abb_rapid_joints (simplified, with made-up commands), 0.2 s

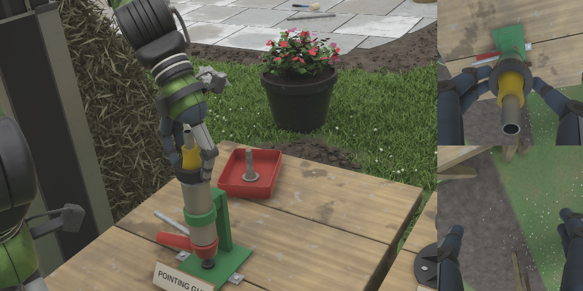R joints 18 43 35 -4 -112 -7, 612 -399 225, 8 -2 -100, 98 -20 8, 126, tips 0 -75 146, 12 74 147, -12 74 147. L joints -35 11 85 -17 -60 -153, 519 -54 225, -1 1 -100, 98 -21 -1, 51, tips 0 36 145, 12 -32 146, -12 -32 146. Torso joints 834. Camera 1039 -525 640, -61 63 -48, 75 65 -11
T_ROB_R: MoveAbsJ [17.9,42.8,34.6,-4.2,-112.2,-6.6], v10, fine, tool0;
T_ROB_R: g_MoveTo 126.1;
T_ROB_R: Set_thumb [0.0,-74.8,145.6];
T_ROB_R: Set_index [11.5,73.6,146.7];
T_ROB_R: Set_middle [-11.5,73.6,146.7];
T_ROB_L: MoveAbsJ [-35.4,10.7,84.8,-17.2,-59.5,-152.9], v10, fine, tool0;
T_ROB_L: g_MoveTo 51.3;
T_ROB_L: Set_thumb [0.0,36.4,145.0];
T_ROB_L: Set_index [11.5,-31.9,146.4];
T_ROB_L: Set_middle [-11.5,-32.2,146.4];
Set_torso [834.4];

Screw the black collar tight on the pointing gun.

T_ROB_R: MoveAbsJ [17.9,42.8,34.5,-4.3,-112.1,-6.6], v10, fine, tool0;
T_ROB_L: MoveAbsJ [-35.0,10.3,85.2,-15.6,-58.1,-155.4], v40, fine, tool0;
T_ROB_L: g_MoveTo 55.6;
T_ROB_L: Set_thumb [0.0,38.4,144.9];
T_ROB_L: Set_index [11.5,-34.9,146.3];
T_ROB_L: Set_middle [-11.5,-35.6,146.3];
